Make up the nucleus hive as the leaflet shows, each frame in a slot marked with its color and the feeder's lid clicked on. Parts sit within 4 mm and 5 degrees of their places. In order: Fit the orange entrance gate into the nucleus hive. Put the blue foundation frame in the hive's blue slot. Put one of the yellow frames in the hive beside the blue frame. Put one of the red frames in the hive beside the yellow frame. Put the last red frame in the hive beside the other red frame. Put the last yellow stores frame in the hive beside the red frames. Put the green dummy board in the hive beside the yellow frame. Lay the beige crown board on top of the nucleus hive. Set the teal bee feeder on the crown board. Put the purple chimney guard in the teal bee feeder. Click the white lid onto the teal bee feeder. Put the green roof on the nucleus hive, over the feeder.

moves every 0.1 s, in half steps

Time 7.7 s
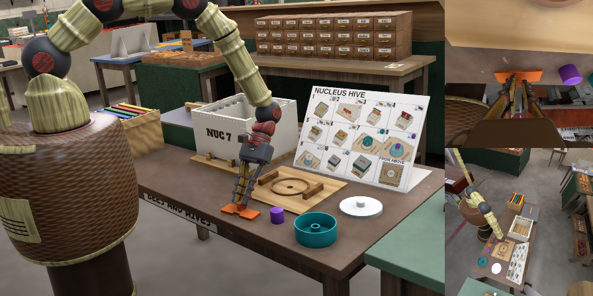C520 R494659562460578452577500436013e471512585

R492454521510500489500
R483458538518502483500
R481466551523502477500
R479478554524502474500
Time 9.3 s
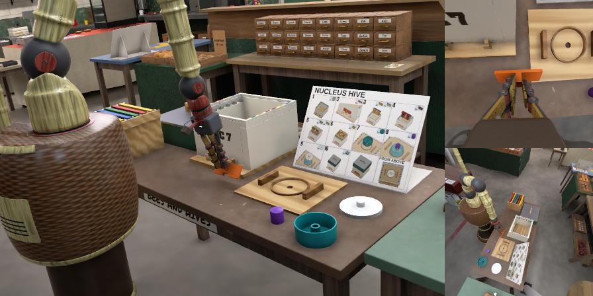C520 R480646608523596513566494426013e445475592

R471496577529502474500
R471500577529500474500
R473500579529500474500
R473502579529498474500
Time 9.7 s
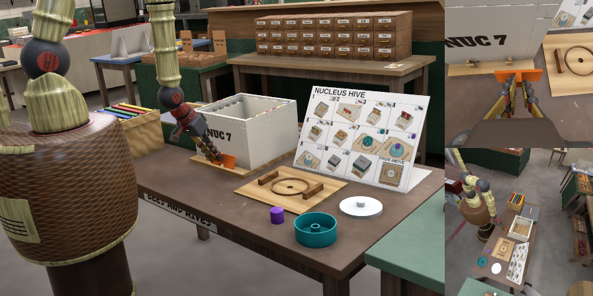C520 R476645623540587529565495424013e442481601

R473504576527496475500
R474504566524496479500
R478504557521496481500
R484504544518496483500
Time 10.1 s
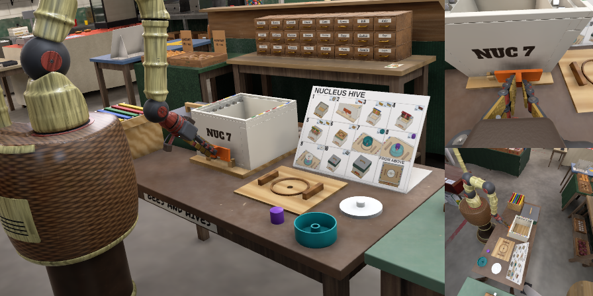C520 R470646639554571545565498424013e439492612

R487504533513496487500
R490502522509496492500
R493500516506498494500
R495498512504498495500
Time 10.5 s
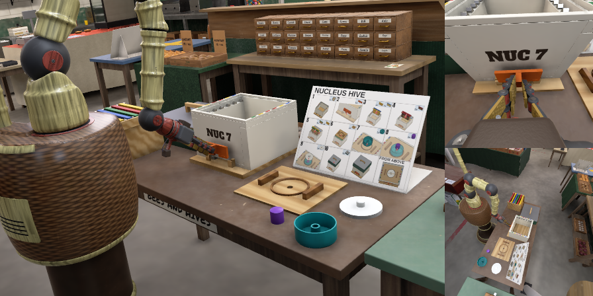C520 R468647645558564551567499426013e438499617

R495498508503500498500
R497498502503500498500
hold
hold
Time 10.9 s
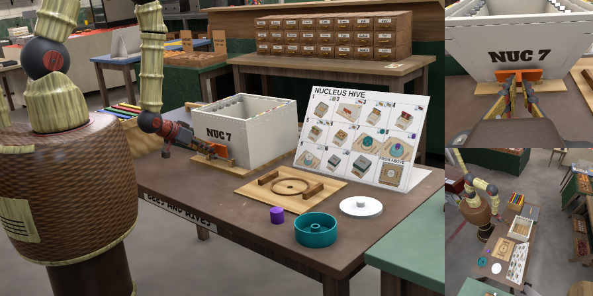C520 R468647646559561553567499426013e437501618

hold
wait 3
Re535506528
hold
hold
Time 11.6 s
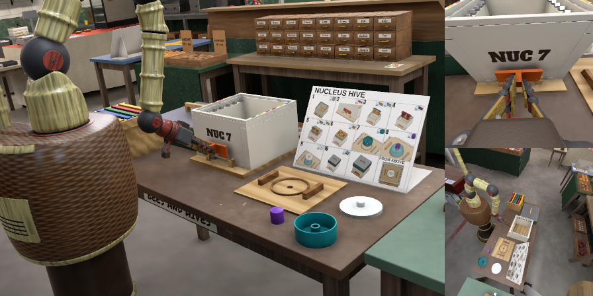C520 R468647646559562553567499426013e439501619

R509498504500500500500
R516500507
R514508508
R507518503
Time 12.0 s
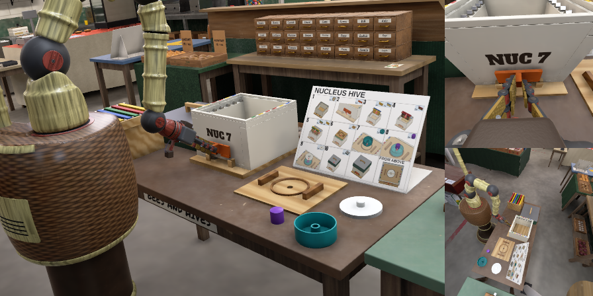C520 R470649648559562553567499426013e440502619

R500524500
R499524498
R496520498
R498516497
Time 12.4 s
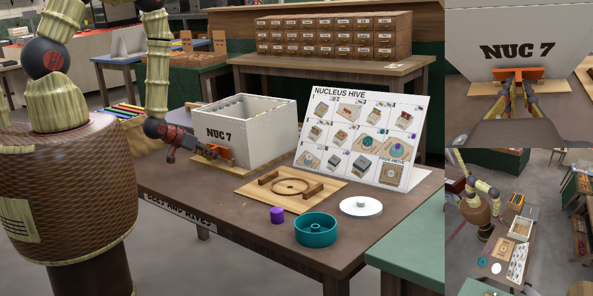C520 R470654648559562553567499426013e441507620

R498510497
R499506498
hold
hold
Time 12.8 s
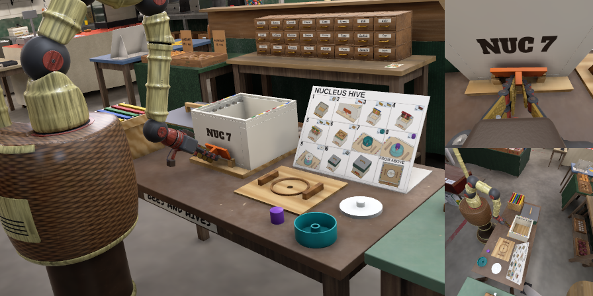C520 R470656647559562553567499426012e442510620

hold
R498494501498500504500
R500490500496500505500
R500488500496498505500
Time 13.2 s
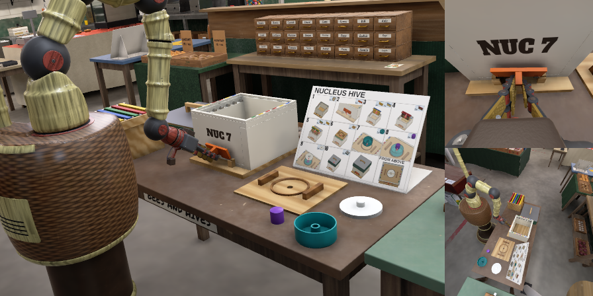C520 R471656648557564552567499426012e441507620

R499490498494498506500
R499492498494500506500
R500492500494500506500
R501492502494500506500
